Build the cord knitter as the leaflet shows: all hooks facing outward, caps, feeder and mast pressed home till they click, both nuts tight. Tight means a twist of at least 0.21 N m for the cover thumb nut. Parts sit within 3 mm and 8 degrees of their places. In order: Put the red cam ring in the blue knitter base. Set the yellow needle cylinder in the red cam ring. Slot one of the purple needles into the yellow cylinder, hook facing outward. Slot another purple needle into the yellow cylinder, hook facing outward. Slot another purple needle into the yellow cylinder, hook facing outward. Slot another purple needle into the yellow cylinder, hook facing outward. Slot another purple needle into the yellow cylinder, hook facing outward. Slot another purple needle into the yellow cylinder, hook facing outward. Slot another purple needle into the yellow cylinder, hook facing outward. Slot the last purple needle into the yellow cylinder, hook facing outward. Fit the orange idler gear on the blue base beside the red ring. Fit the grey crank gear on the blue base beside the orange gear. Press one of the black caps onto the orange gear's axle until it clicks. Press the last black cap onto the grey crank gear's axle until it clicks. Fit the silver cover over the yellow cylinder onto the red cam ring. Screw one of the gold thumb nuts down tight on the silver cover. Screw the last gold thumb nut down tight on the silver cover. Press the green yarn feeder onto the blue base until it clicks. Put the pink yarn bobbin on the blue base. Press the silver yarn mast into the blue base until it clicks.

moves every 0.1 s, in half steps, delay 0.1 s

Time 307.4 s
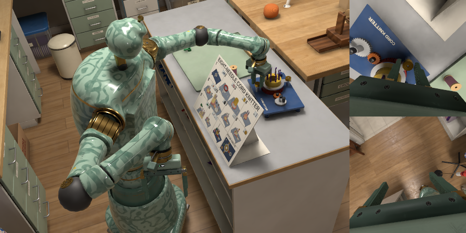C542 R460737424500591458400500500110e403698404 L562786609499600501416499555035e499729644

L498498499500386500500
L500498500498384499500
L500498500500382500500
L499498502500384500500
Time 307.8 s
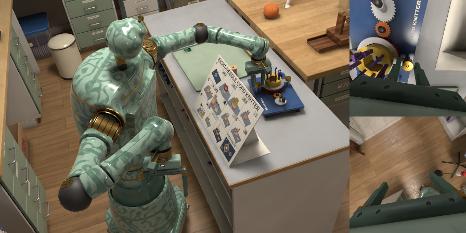C542 R460737424500591457400500500110e403698404 L562786609500600501405500469035e499727644

L500498500500384500500
L500498500500384500500
L500498500500384500500
L497500501500384500500
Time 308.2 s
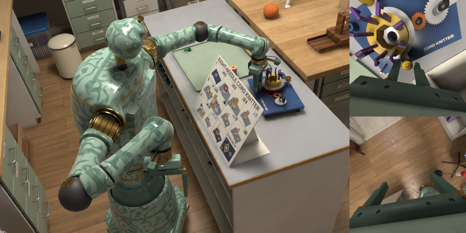C542 R460737424500591457400500500110e403698404 L562786609500600501465501406035e500725644

L497500501501386498500e502482501
L500498500501384498500
L500498500498382499500
L498500499498382499500
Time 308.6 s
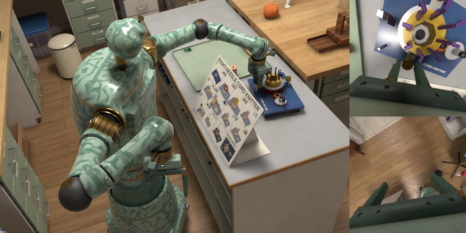C542 R460737424500591457400500500110e403698404 L562786609500600502551501414035e500721644

L499498502500382500500
L500498500500392500500
L498498499500436500500
L497498501500478500500
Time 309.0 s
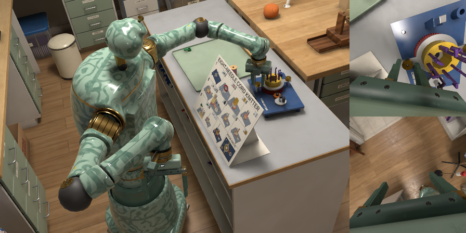C542 R460737424500591457400500500110e403698404 L562786609499600502598501479035e500720644

hold
L500500500
L500500500500502500488
hold
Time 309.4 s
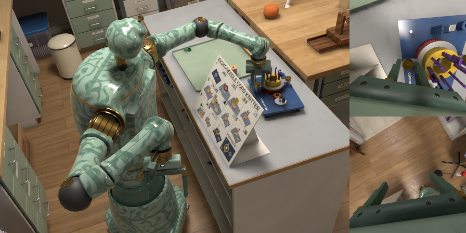C542 R460737424500591457400500500110e403698404 L562786609499600502599501483033e500720644

hold
hold
L500498500500508500500
L500498500500550500500
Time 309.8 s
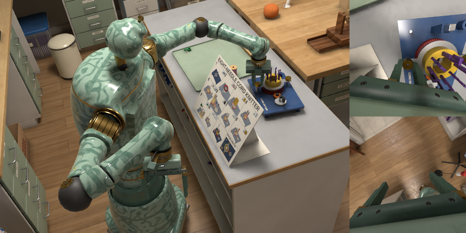C542 R460737424500591458400500500110e403698404 L562786609499600502598501480027e500720644

L500498500500594500500
L500498500500614500500
L500498500500616500500
L500498500500614500500e500506500
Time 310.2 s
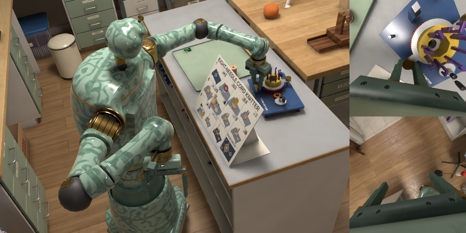C542 R460737424500591458400500500110e403698404 L562786609500600502555501416027e500722645

L501498498500616500500
L501498498500616500500
L501498498499616502500
L501498498499618502500
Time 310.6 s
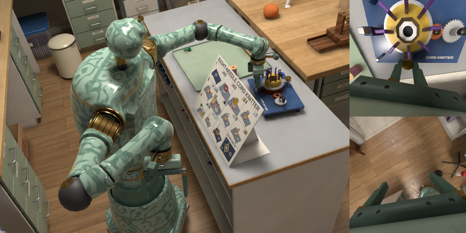C542 R460737424500591457400500500110e403698404 L562786609500600501469501405027e499724645

L501498498500616500500
L501498498498616499500
L502500497498618499500
L500500496500618500500e502504497
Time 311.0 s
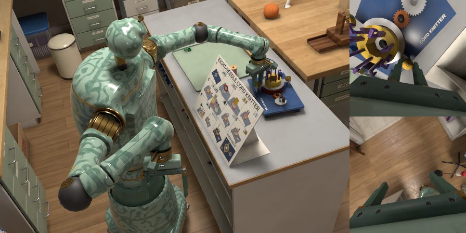C542 R460736424500591457400500500110e403698404 L562786609500600501406500465027e499727644

L499500497500616500500
L499500497499616502500
L499500497499616502500
L498500496498616499500
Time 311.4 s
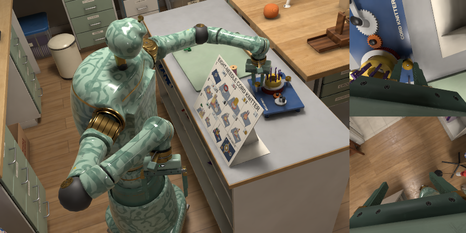C542 R460737424500591457400500500110e403698404 L562786609499600501414499552027e499729644

L498500496498616499500
L498500496499618502500
L497500498499616502500
L497500498499616502500
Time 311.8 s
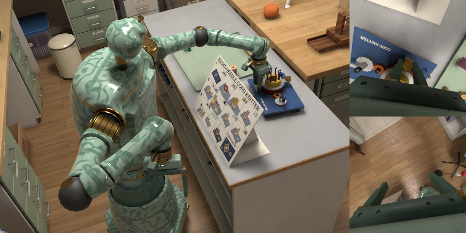C542 R460737424500591458400500500110e403698404 L562786609499600501487499599027e499732643

L497500498500616500500
L498500499500616500500
L498500499499610502500
L497500501499570502500
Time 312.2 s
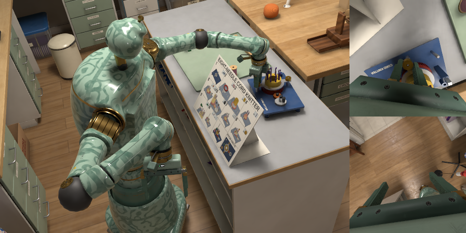C542 R460737424500591458400500500110e403698404 L562786609499600501567499574027e499735643

hold
hold
hold
L497500501500500500510
L497500501500500500508
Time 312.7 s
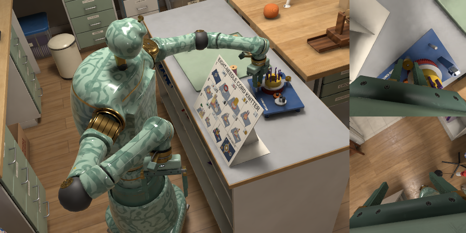C542 R460737424500591458400500500110e403698404 L562786609499600501574500567027e499735643

hold
hold
L500498500500474500500
L500498500500426500500e503484502
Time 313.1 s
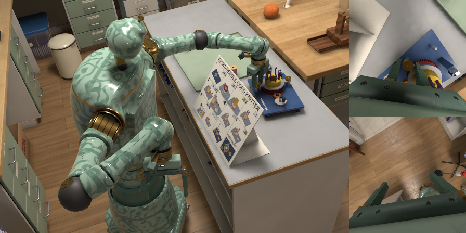C542 R460737424500591458400500500110e403698404 L562786609499600501573500569035e498735643

L498498499500392500500
L498498499500384500500
L500498500500384500500
L500498500500384500500
